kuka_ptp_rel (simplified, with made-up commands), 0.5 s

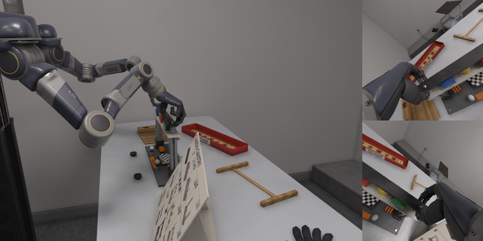R joints 23 50 -60 93 19 -88 43, 561 -84 1008, 0 0 -100, 100 1 0, 25, tips 15 25 124, 24 65 126, 7 65 125, -10 42 56, -22 42 51. L joints 58 67 -82 95 46 -68 35, 563 265 1008, 0 0 -100, -100 0 0, 25, tips 15 -25 124, 24 -64 125, 6 -65 125, -10 -43 56, -22 -41 51. Torso joints 660. Base. Camera 338 -1142 1340, 23 93 -29, 97 -24 -2

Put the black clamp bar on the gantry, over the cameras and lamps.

R: PTP_REL {A1 0.11, A2 -0.32, A3 -0.16, A4 -0.14, A5 -0.24, A6 0.37, A7 -0.05}
R: GRIP(11.2)
R: SET_thumb({thumb_x -1.2, thumb_y -15.9, thumb_z 4.4})
R: SET_index({index_x 1.1, index_y 8.1, index_z 1.8})
R: SET_middle({middle_x 0.8, middle_y 7.9, middle_z 2.5})
L: PTP_REL {A1 0.01, A2 -0.35, A3 -0.17, A4 -0.20, A5 -0.32, A6 0.27, A7 -0.09}
L: GRIP(11.2)
L: SET_thumb({thumb_x -1.2, thumb_y 15.7, thumb_z 4.0})
L: SET_index({index_x 0.4, index_y -8.3, index_z 2.2})
L: SET_middle({middle_x 0.7, middle_y -8.4, middle_z 2.6})
